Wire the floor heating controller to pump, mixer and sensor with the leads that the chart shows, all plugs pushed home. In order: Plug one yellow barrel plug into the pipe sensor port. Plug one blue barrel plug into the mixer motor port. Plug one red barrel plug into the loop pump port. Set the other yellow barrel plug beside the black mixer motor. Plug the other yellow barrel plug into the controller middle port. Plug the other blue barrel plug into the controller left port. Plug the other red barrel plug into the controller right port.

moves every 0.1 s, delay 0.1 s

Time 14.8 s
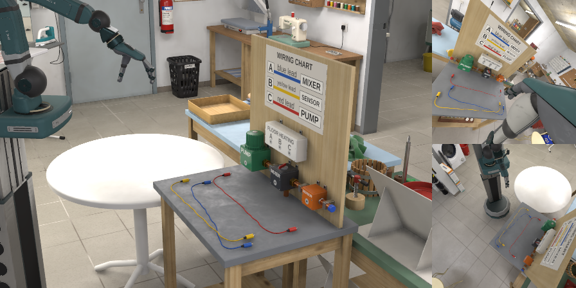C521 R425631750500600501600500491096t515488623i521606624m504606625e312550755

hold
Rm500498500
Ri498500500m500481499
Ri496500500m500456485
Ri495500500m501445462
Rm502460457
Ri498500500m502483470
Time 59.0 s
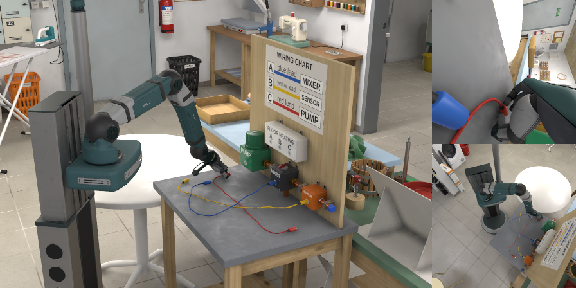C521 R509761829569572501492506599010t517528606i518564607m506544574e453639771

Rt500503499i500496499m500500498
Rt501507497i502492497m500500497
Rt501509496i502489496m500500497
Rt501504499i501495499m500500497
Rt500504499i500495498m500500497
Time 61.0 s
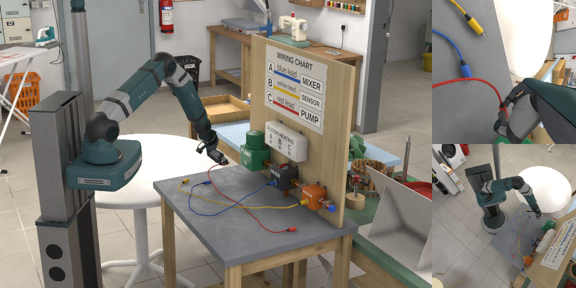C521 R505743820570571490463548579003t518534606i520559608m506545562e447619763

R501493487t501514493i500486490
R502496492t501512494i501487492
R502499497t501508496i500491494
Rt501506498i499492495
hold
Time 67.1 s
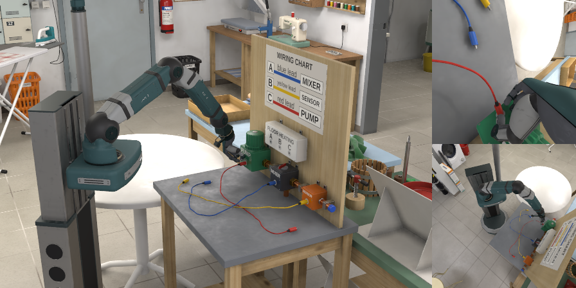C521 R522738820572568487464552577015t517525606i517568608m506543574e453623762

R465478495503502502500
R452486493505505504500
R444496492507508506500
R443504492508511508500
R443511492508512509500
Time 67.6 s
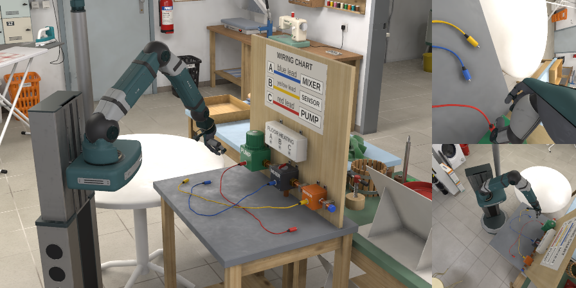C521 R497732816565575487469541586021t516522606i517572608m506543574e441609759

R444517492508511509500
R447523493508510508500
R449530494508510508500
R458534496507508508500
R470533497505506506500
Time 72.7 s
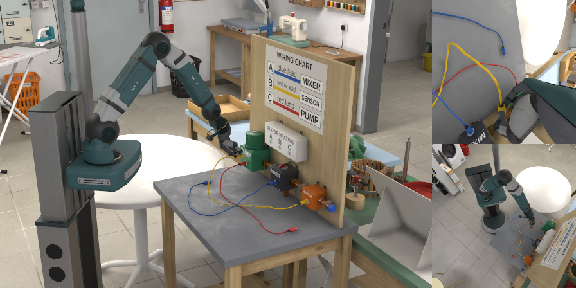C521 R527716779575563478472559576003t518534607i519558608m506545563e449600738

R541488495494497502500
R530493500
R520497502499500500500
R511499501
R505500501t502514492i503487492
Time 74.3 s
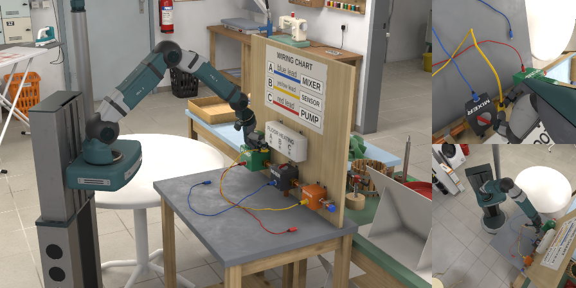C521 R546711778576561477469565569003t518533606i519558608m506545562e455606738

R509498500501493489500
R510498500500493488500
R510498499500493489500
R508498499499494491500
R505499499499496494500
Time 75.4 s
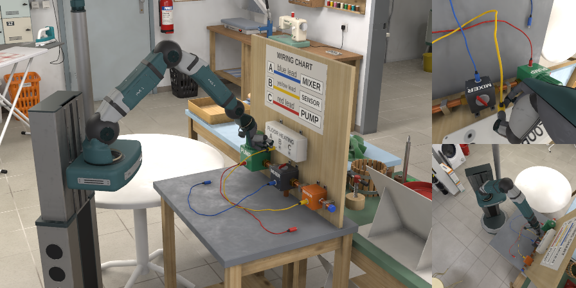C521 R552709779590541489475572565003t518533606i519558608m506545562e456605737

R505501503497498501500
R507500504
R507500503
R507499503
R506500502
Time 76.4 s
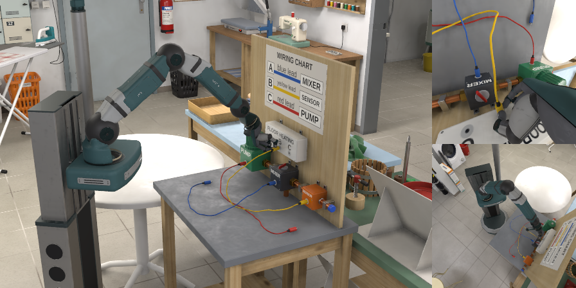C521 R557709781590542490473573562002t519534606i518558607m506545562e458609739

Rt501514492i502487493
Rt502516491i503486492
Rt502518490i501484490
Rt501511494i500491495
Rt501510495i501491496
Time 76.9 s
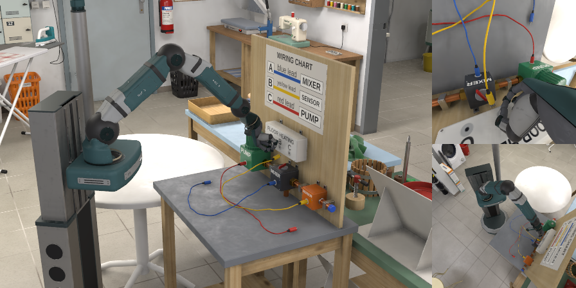C521 R557709781590542490473573563000t518541603i520551604m506545563e458609739

Rt500499503i500500503m500498512
Rt500501502
Rt500499501i500501501
Rt501507496i501493496m500501500
Rt501509495i501492495m500500497
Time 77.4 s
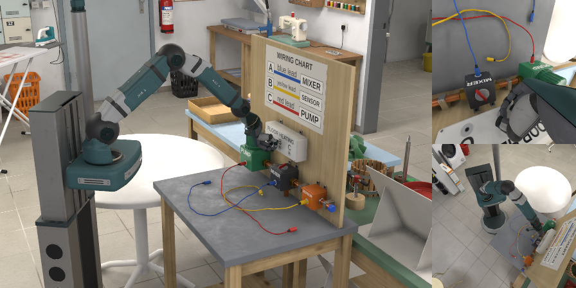C521 R557709781590542490473573563000t518540606i520552608m506543574e458609739

Rt500504498i500497498m500500497
Rt500501500i500499500m500500498
R492505498502502501500t500497500i500504500
R482512496504505502500t499489502i498513501m500500501
R477521497511513505500t499485500i498519501m500500502
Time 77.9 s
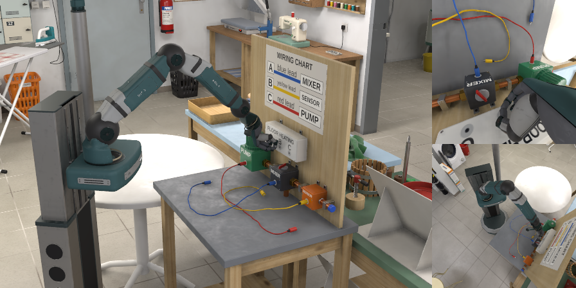C521 R556710781590543489473572564000t518540606i519552607m507544570e458609739

R479528500518522508500t499486500i497517500
R484532503522527510500t500490501m500500503
R488531504523529511500t500495500
R491528504524530511500i500501500
R493527503524530511500i500499500
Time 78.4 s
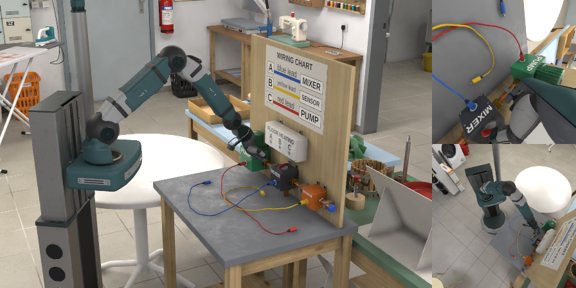C521 R546726780572563472499542591021t517522607i517573607m507543574e460613742

R495528503524530511500i500499500
R496529502524529511500
R498531501523529511500
R501532501523529511500
R503530500521525509500
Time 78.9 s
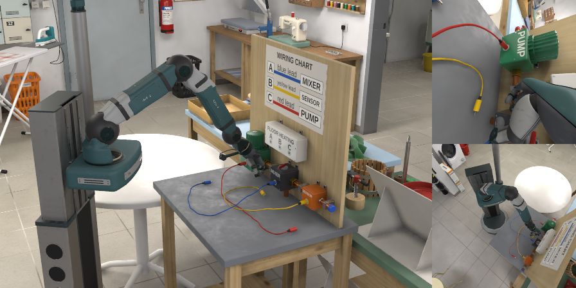C521 R543743781540588473546506589021t517522606i517572607m507543574e467623743

R504527499517520506500
R505522498511513504500
R505518498506507502500
R503511499502503501500
R501505499
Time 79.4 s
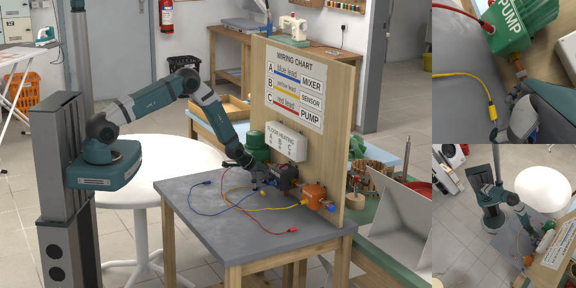C521 R545756780526595485569493572021t517522606i517572607m507543574e471632744

hold
R500500500
hold
hold
R500503500
R499506501t500501500
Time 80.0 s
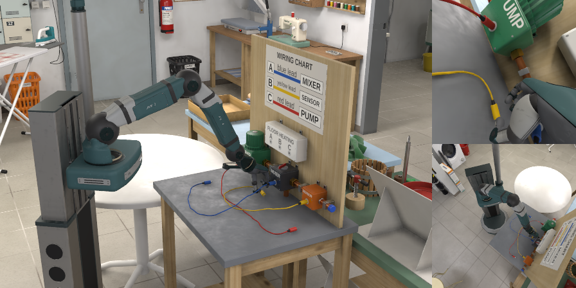C521 R545757780526595485569493572021t517522606i517572607m507543574e472633744

R499508501t500503499i500497499m500500498
R499509501t500505500i500495500m499500500
R499508501
R500506501i500496501m500500501
Rt501502500i501495500
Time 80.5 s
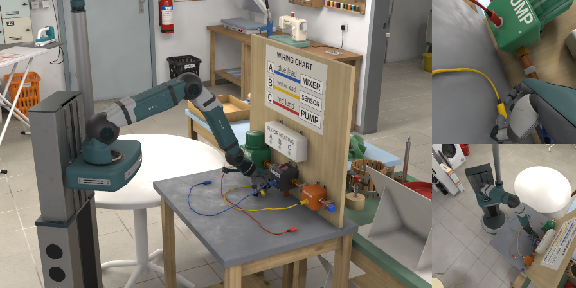C521 R545761781526595485569493572014t517526606i517567608m506543574e472636745

Ri501495500
Rt500502500
Rt500503500
R500500500500500500500
Rt500502499i500497499m500500499
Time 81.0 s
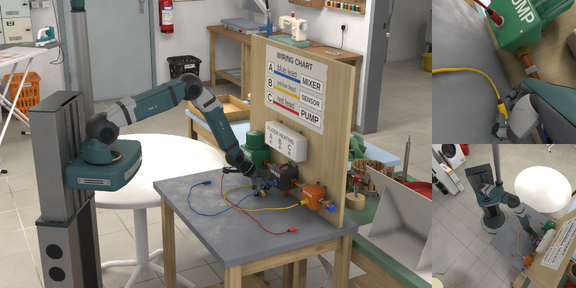C521 R545761781526595485569493572008t517530607i518563608m506543574e473637745

Rt501505497i501494497m500500497
Rt501508496i502490495
Rt501509496i502490495m500500497
R500500500499499499500t501507497i501492497m500500497
R502501501495493495500t501508497m500500497
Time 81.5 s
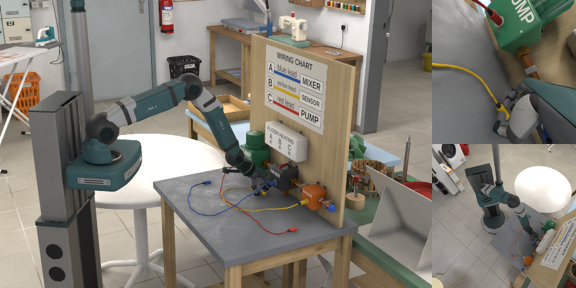C521 R545761781526595485568493573003t518533606i519558606m506543570e473637745

R504502503490486491500t501507497i501494498m500500497
R506504505486480485500t500504498i500495499m500500497
R506505507484477480500t500503498i500497499m500500497
R505506507485479480500t500501499i500497500m500500497
R504506506489484483500t501502498i501496498m500501498
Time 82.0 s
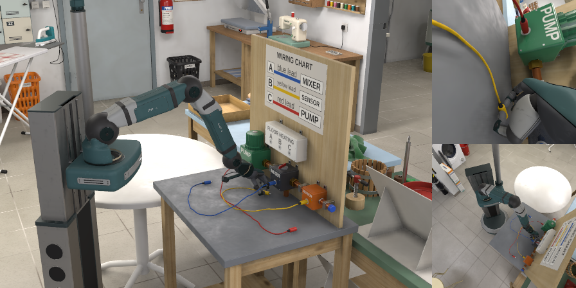C521 R548761784557579478539498592003t517533606i518559607m506543565e473641747

R502504504494491489500t501507496i502491495m500501500
Rt502513493i503486492
Rt502514492i503485491m500500499
R500502500t502516492i503484491
R498499499m500501498
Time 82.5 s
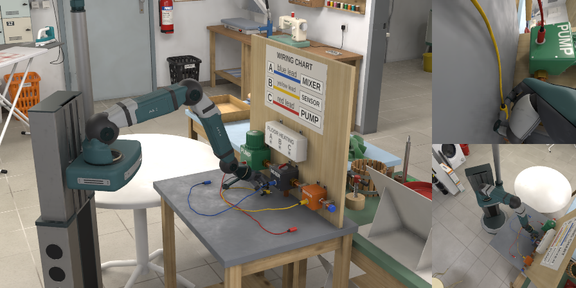C521 R549761785566572478532500595003t518533606i518559607m506544564e473642748

R496495497499500500500
R490487494497498500500
R484478490494496501500
R476471485488493502500
R471466481483489503500
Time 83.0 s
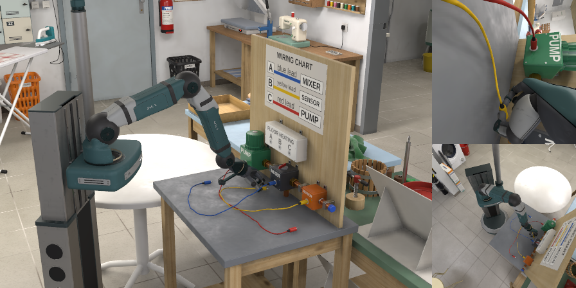C521 R542753781566571476526509596003t518533606i519558608m506545563e469631746

R471464480480485503500
R475463481478483504500
R481462482478483505500
R488459484478482506500
R499457488479481507500
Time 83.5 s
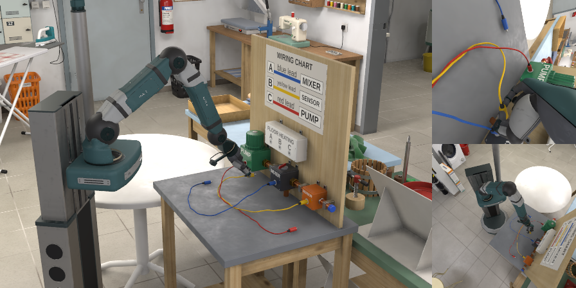C521 R530733772570565471495546589003t518533606i519558608m506545563e457608740

R511457494480481507500
R525460501482481507500
R535465507484482507500
R536475510488485507500
R532484510492490505500
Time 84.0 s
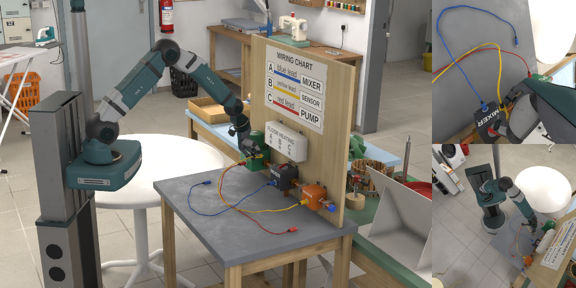C521 R542714773572565475462567564003t518533606i519558608m506545563e456606738

R524491507496494503500
R517495505498497501500
R509498503
R505499501
hold
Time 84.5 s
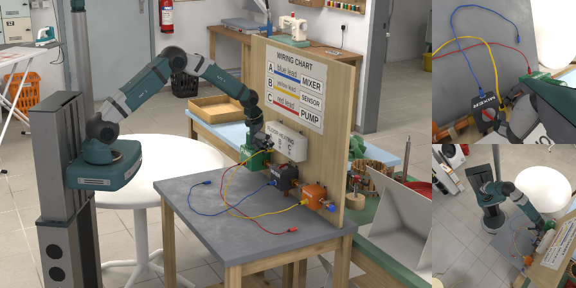C521 R550711776571566476457568559003t518533606i519558608m506545563e460611739

R500500500
hold
hold
hold
R501499502503501496500
R503498504505502492500
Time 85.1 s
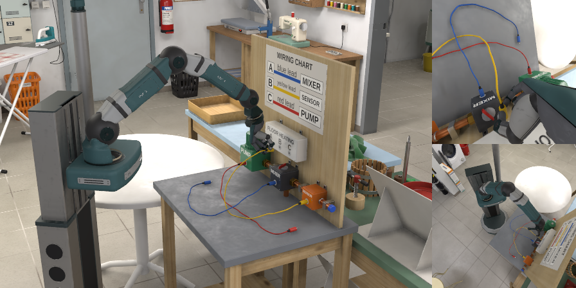C521 R550711776572565476458568559003t518533606i519558608m506545563e460611739

R504498504505502493500
R504499503503501495500
R506500504
R508500505
R508500504
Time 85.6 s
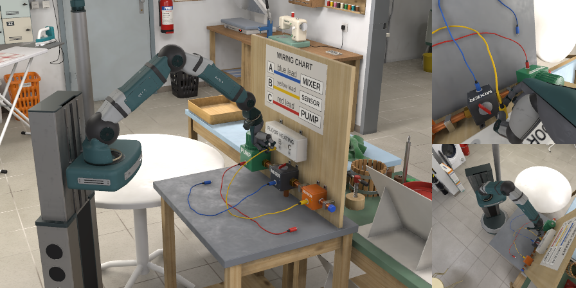C521 R553711779577560478465568564003t518533606i519558608m506545563e460611739

R507500503
R506499502
R505499502
Rt502516490i502484490
R504499501
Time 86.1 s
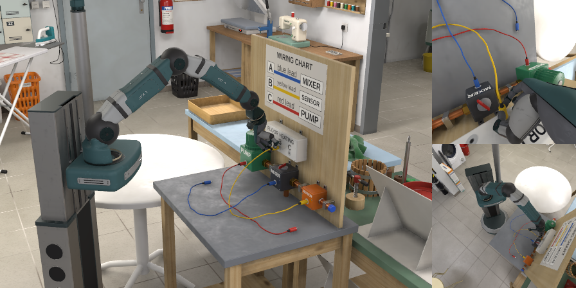C521 R556711780577560478465568564003t519533607i520558608m506545563e461613740

hold
hold
hold
hold
R504498501t501519488i503482488
R506498501t501520488i503481488
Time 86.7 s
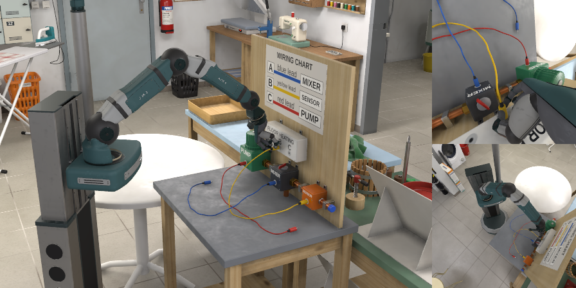C521 R556711780577560478465568564003t520533606i519558608m506545563e461613740

R508498502
R509498502i504481487
R510497502501501499500
R511496502
hold
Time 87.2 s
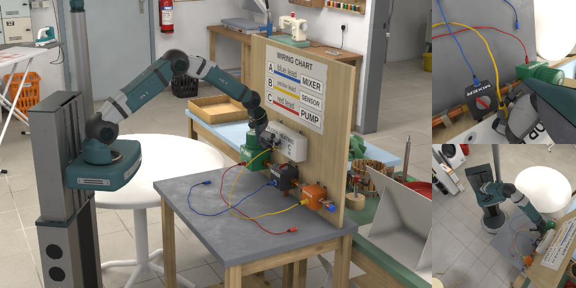C521 R558711781577560478465568564003t521534606i518559608m506545563e462614740

R507496500
R505497500
R502498500
R499499499
R498500499500500500500
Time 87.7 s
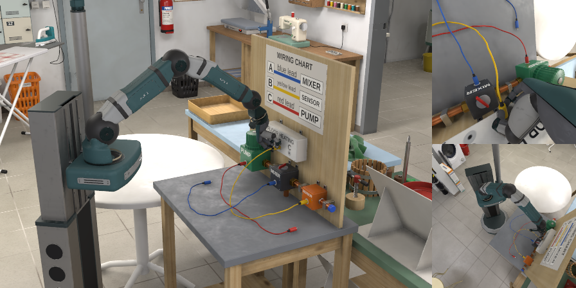C521 R558710781577560478465568564003t521534606i518559608m506545563e462614740

R498500499
R498500499500500500500
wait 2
Rt500510494i502489494
Rt500500499i500499500
Rt500498500i500502500
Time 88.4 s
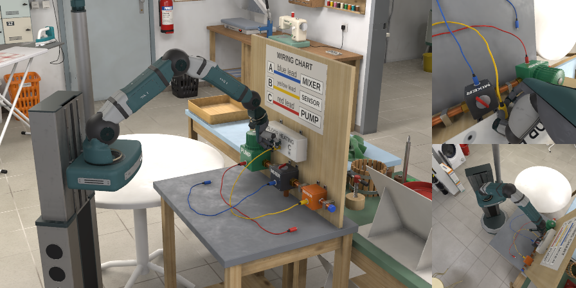C521 R558711781577560478465568564003t520534606i518559608m506545563e462614740

Rt500496501i499504500
Rt499493499i499509499m500499503
Rt498492500m500499506
Rt498497500i500504500
Rm500500506
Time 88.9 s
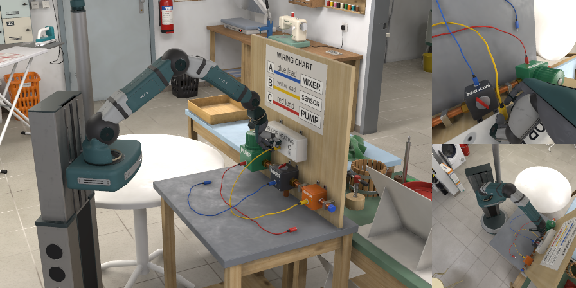C521 R557711781577560478465568564016t518525606i517568608m506544568e461613740

Rm500500505
R500499500t499501500m500499505
R498497500
R496494500
R493489500
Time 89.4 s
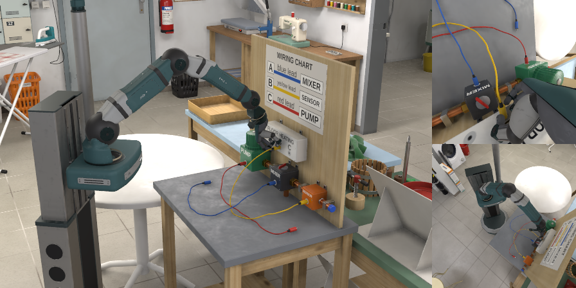C521 R557709781577560478465568564014t517527607i518567608m506543574e461612740

R490483501500499500500
R482481503501499500500t499495500i499505500
R469483508502500500500
R457493514506504501500
R447510519510509502500
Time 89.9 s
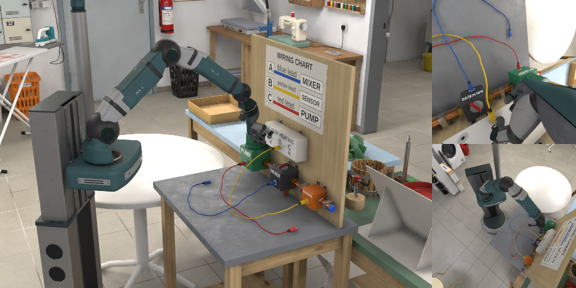C521 R544702784577561480466565568020t516522607i517572608m506543574e451602739

R444525523514513503500
R445532524517517504500
R448535523518518505500
R450538523519519506500
R452541523520519507500
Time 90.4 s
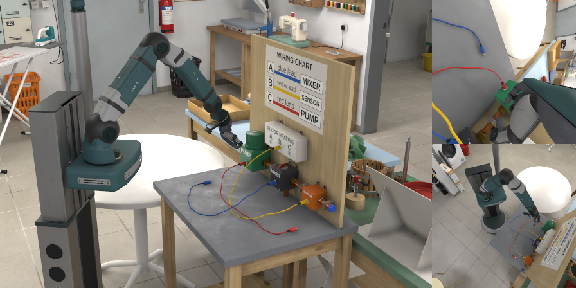C521 R516719795566572478487539591021t516522607i517572608m506543574e444600745

R453543522520518508500
R455546521520516508500
R457549520519514509500
R464548517516511508500
R473543513511508506500
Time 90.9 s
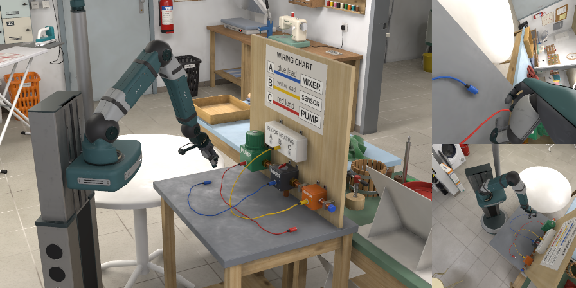C521 R493744805549586489511506599021t516522607i517572608m506543574e446612758

R483535509507505504500
R490526505504503502500
R495516502502501501500
R498508501
R499503501
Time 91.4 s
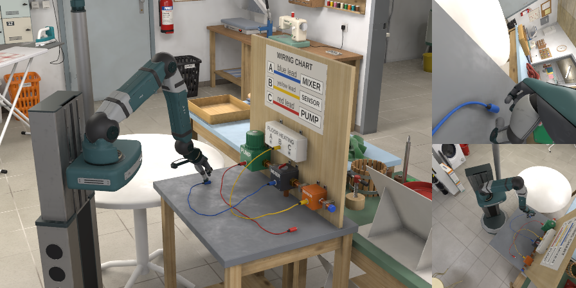C521 R489756808545589493516500599021t516522607i517572608m506543574e449622765

hold
hold
hold
R498503499500492491500
R496507499499485481500t500501499i500499499
R495511499499484480500t500501500
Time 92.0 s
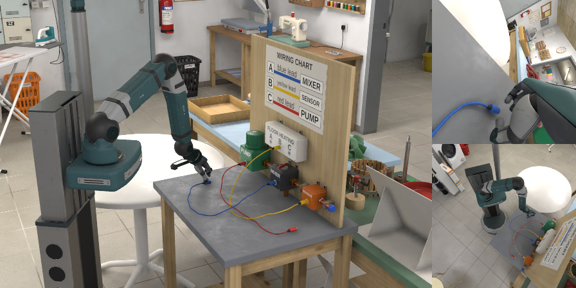C521 R488757808553585496509499600021t516522607i517572608m506543574e449625767

R495512498499488484500t501505500i501495500
R496510498500493490500
R497507499500497495500i501495500
Ri500495500
R500502499t500501500i500495500
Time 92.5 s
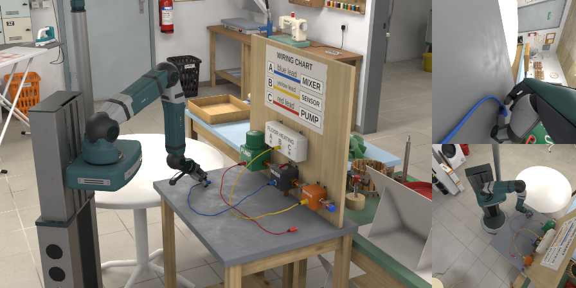C521 R487761808569572505493500600013t517527606i518566608m506543574e450633770

R500501499500500500500t500502500
Rt500503500
Rt501504500
Rt501504498i501494498m500500499
Rt501509496i502489495m500500497
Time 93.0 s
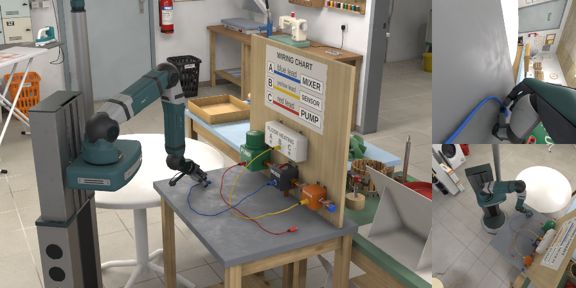C521 R487761808569572505493500600008t517530606i518563608m506543574e450633770

Rt502513494i503485493
Rm500500497
Rt501512494i502487493m500500497
Rt501513494i502486492m500500497
R500500500t501515492i502484491m500500497
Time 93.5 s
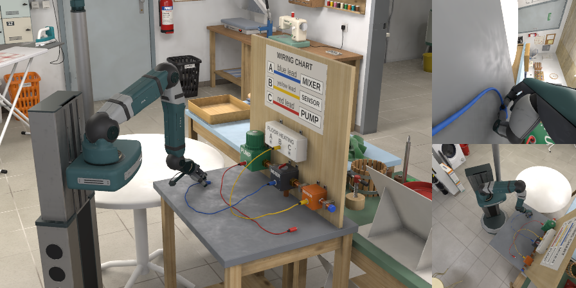C521 R487761808569572505493500600003t518533605i518559607m507543569e450633770

R501497500i503484491m500500497
R502492499t501514493i503485491m500500497
R504481498498500500500t501512494i501487492m500500497
R507470496496499499500t501508496i500490494m500500497
R515459492491498498500t501507497i501491495m500501498
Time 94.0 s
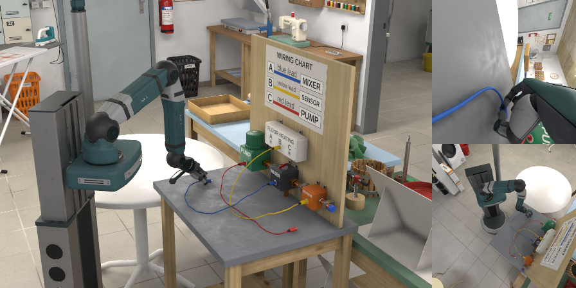C521 R488755807569572504493502600002t518534606i519559608m507543565e448625767

R523452488487497498500t501506497i501492495
R528450485484496498500t500508496i502490495m500502499
R532452483482494498500t500510495i502489493
R537456482481493499500t500511494i502487492
R541459481481493500500t501513493i503486491
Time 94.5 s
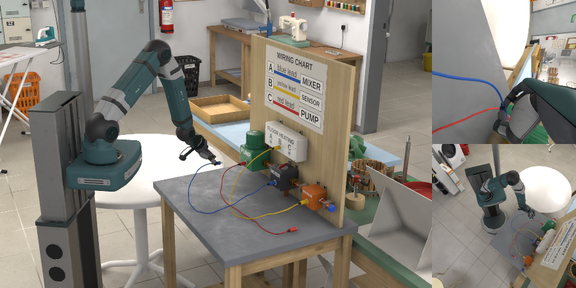C521 R501731800573568491485528595004t518534606i518559608m507545563e443603751

R545463481481493501500t501515492i503484490
R549467482482492502500
R554472484484493503500
R556479487486494503500t501515491i502484489
R550487494490495503500
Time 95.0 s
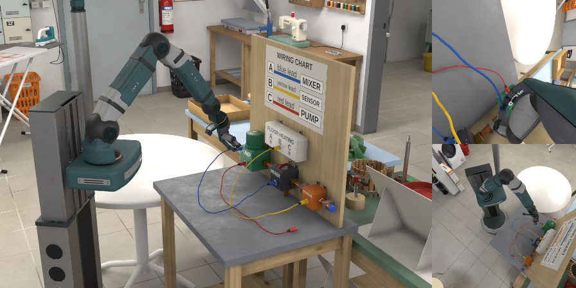C521 R525714791573566480472555579003t518534606i520558608m507546562e448602743

R541493500493496502500
R529497503
R519499503499499500500
R510500502500500500500t501514492i502485490
R504499501t501510495i502489493
